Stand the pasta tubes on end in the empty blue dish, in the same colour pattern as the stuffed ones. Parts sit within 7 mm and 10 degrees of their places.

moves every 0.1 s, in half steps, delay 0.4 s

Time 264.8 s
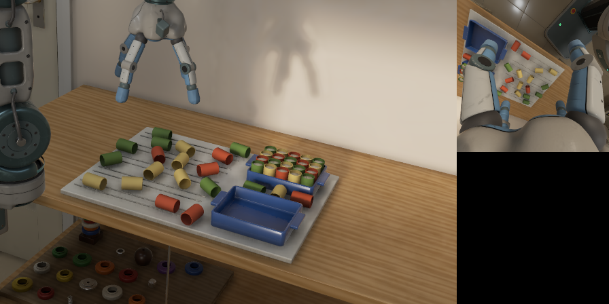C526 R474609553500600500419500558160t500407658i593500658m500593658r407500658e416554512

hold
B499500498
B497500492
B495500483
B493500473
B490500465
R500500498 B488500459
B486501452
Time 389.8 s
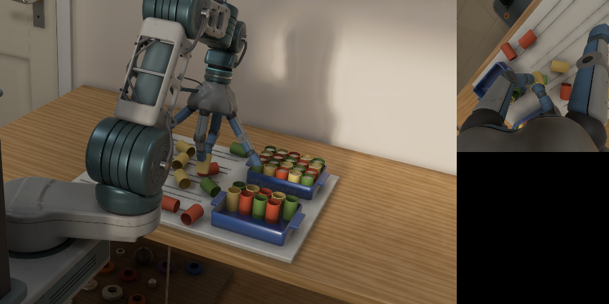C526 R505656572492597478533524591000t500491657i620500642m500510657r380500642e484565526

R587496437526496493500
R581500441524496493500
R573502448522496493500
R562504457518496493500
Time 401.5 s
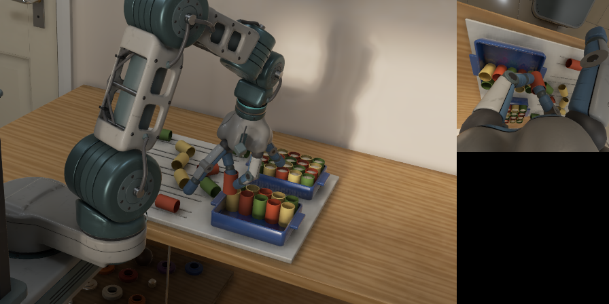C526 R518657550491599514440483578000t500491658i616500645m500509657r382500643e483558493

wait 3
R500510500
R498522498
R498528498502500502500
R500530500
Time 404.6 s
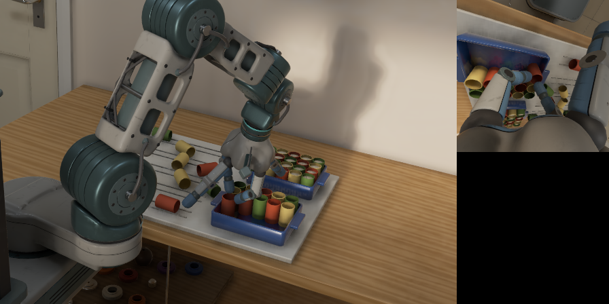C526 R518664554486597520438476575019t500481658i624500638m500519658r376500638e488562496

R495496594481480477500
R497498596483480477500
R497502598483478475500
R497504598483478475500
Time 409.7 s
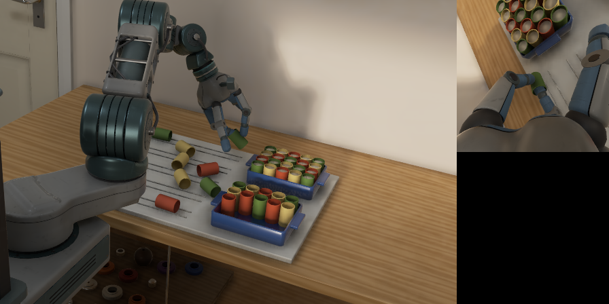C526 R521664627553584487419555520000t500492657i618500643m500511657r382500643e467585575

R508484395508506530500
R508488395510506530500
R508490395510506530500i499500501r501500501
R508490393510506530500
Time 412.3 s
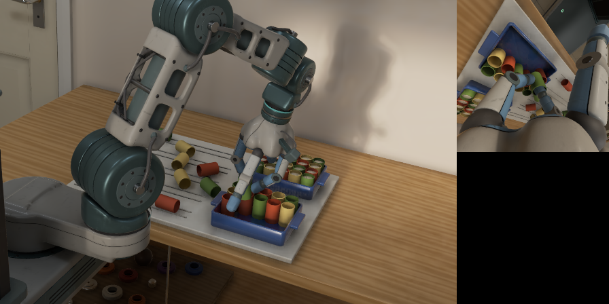C526 R526660549481598507410480537000t500492657i619500643m500511657r385500645e493563501

R498532504502500506500
R498530506502500506500
R498524504502500506500
R500518502502500504500m500498499
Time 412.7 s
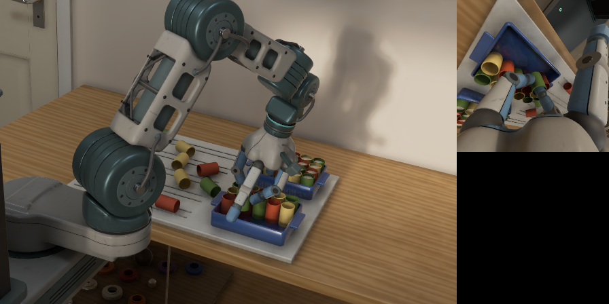C526 R526667549478597507410477537000t500492657i619500643m500511657r385500645e497565503

Rt500501500m500499500
R502502500t500499500m500501500
R504496498504500508500t500497500m500503500
R504494498507500516500t500496500m500504500
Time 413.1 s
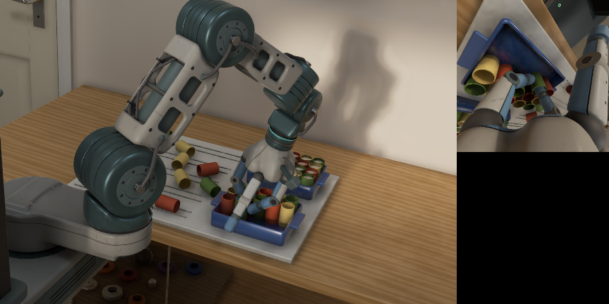C526 R526673550474596508411473537000t500492658i619500643m500511657r385500645e501568505

R504496498
Rt500496500i502500499m500501500r497500498
Ri503500497r494500496
Ri504500496r494500495
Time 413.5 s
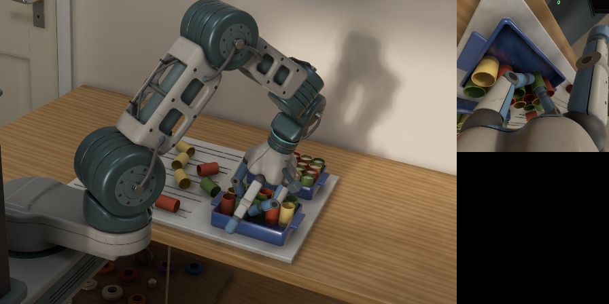C526 R526672550469594511413467536004t500490658i619500643m500513657r385500645e504570505

R502498500r495500495
R500490500
R500478500i502500498
R498466502i501500499r498500498
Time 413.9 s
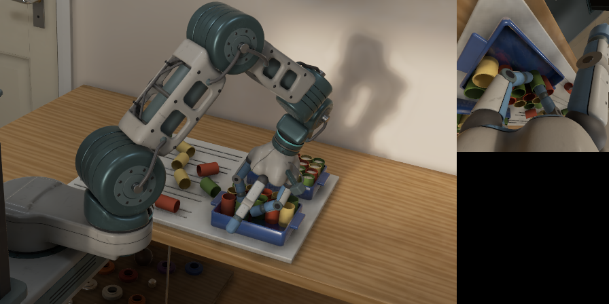C526 R526672550467594511413465536009t500486658i621500641m500515657r380500642e505570504

R494458506498496498500t500494500m500506500r499500499
R489462513498490492500t500489500m500511501
R483470521495484486500
R476476529493480482500m500507500e460488510
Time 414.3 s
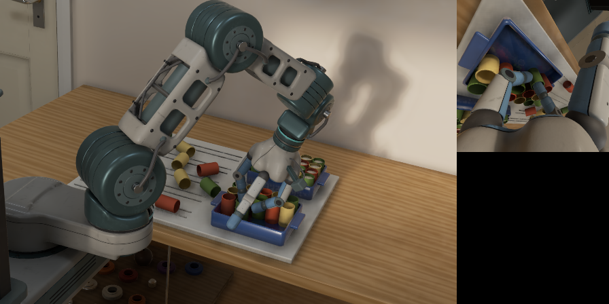C526 R526668550467594511413465536010t500486658i624500638m500514657r377500639e503568504

R470480538495476478500
R466486540497474476500
R464492542497472476500
R462496544497472476500
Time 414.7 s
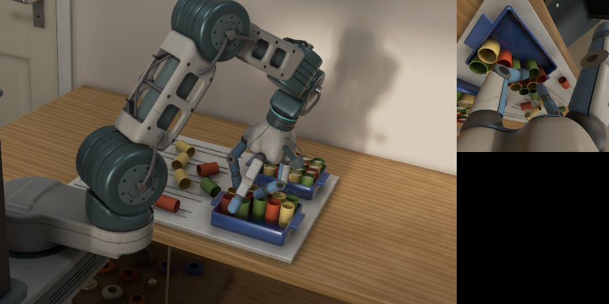C526 R523661554475597505407475527030t500475658i624500638m500524658r376500638e496565505

R462496544499474474500
R462498544499474474500
R462502544501474474500
R462504544503474474500
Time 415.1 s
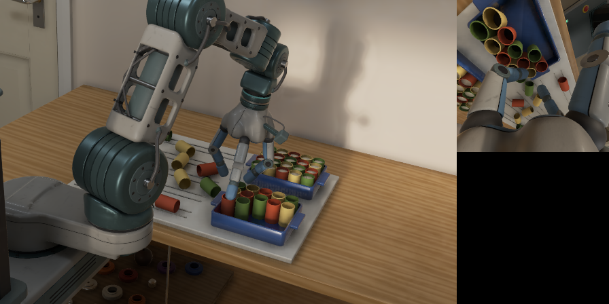C526 R516659563492600500401492508032t500475658i624500638m500526657r376500638e486562509

R460504544505474476500
R460506546505474476500
R462508544505474476500
R462510544507474476500
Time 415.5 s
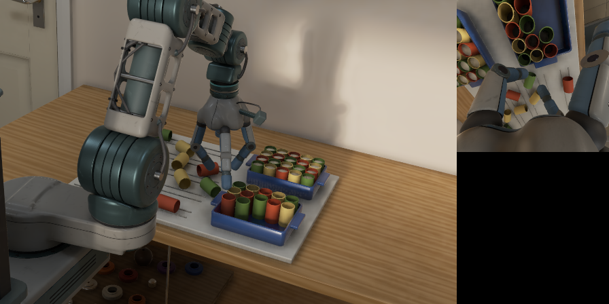C526 R509659572511599500401511488032t500475658i624500638m500526657r376500638e478560513

R460510544509474477500
R460512546511474477500
R462514544511474477500
R464516544511474477500
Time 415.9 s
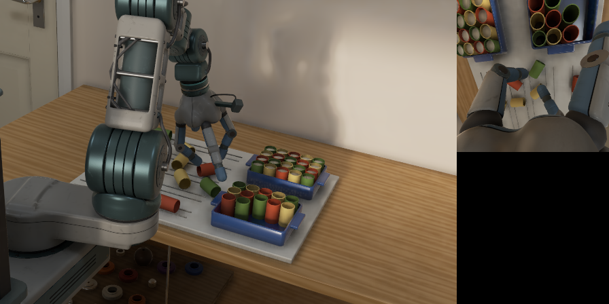C526 R501661582528596508409529470032t500475658i624500638m500526657r376500638e472560518

R464518542513474479500
R470516538513478483500e475514517
R478516529509482487500e479518517
R485516521506490492500
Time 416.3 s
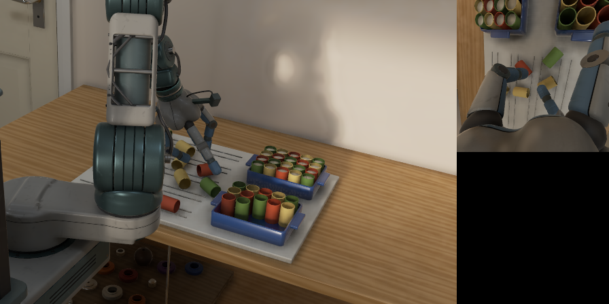C526 R493663592541589522423546456032t500475658i624500638m500526657r376500638e465561524

R489514517504496496500
R494508508
R500502502
hold
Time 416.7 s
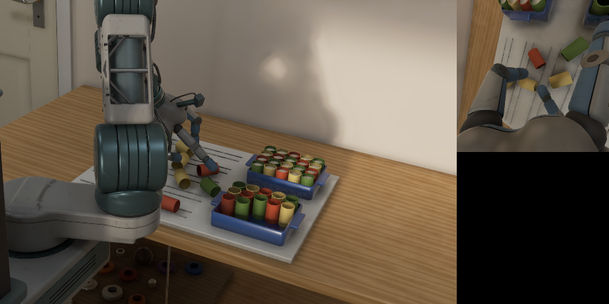C526 R488667599546582534434557450032t500475658i624500638m500526657r376500638e461564528

hold
hold
hold
hold
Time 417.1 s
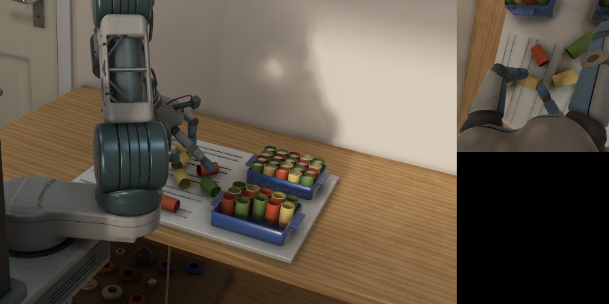C526 R488668601546582535435557451032t500475658i624500638m500526657r376500638e460565529

R500514502
R500528504
R500530506
R502524506
R502516508
R503508514
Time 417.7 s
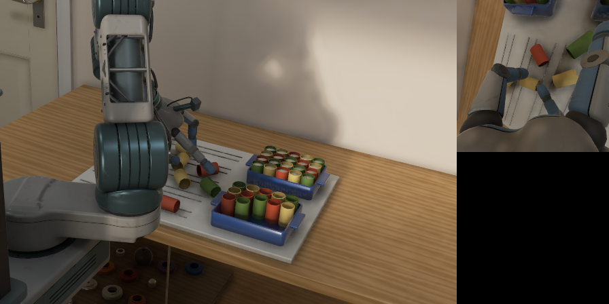C526 R488671601546582534435557451032t500475658i624500638m500526657r376500638e460566531

R505502518
R503500516t500505500m500495500
R495500512
R485496511t500506500
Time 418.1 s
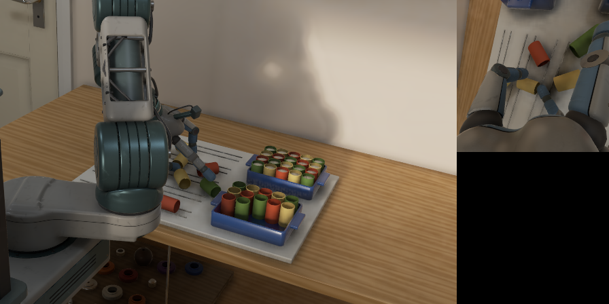C526 R488674603546582534435557451032t500475658i624500638m500526657r376500638e460568535

R481496511t500506500m500495500
R483496511t500506500m500495500
R485496513t500506500m500495500
R487496513t500506500m500495500
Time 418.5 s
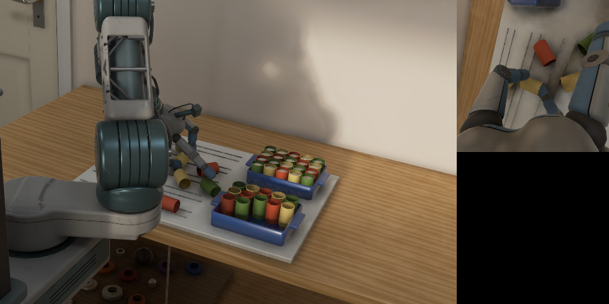C526 R487674606546582534435557451023t500480658i624500638m500521657r376500638e459569537

R490496509t500506500m500495500
R498496504t500506500m500495500
R500496500t500502500m500495500
R500496500t500503498m500497498
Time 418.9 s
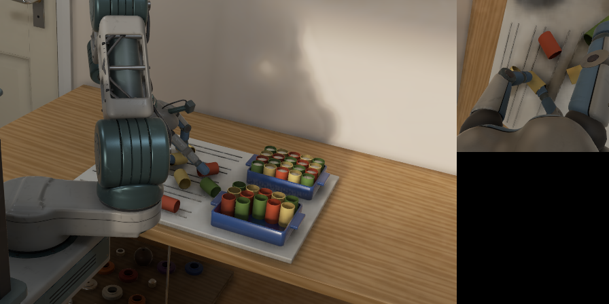C526 R484673609546582535435557451010t500487658i624500638m500516657r376500638e457569539

R500494500i497500503m500497498r503500503
R500490500t500505498i496500504m500496498r504500504
R500482500t500503499m500497499
R500476498
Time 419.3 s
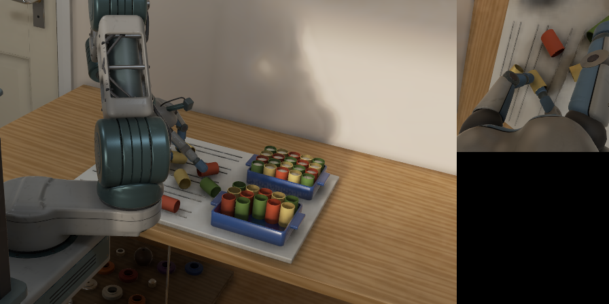C526 R483673609546582534435557451003t500490658i624500638m500512658r376500638e457569539

R504472496498502502500
R508470492496506504500
R519474479494514508500
R528480466491520513500
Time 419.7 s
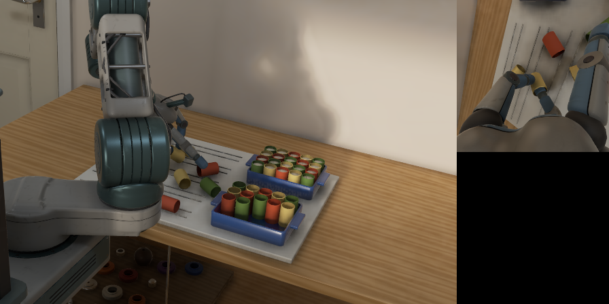C526 R483669609546582534435557451000t500493657i620500642m500512657r380500642e458567537

R538484456489526517500
R543484450489528519500
R547484447489528519500
R549486445491528519500e532494466
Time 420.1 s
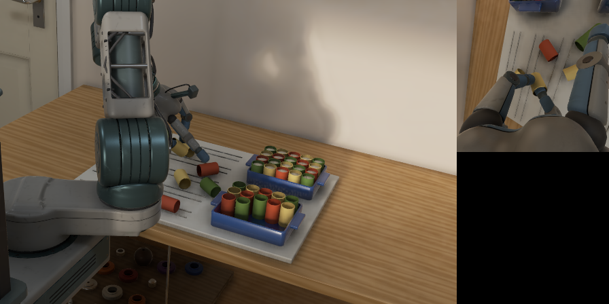C526 R487664604544586527427551455000t500493657i620500642m500512657r380500642e461564533

R549488443491528521500e532500464
R551488439491530521500
R551488439493530520500
R551490441495528522500
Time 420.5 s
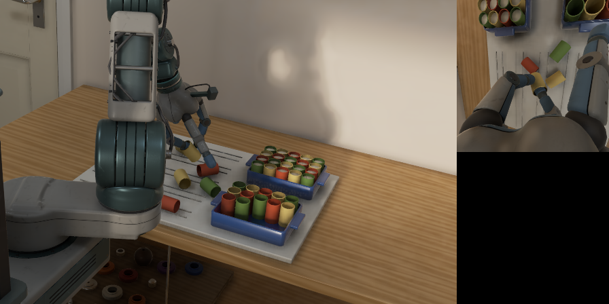C526 R496661593535593512413537468000t500493657i620500642m500512657r380500642e468562526

R553490439497528522500
R553490437497528522500
R553492437499528522500
R553494437499528522500
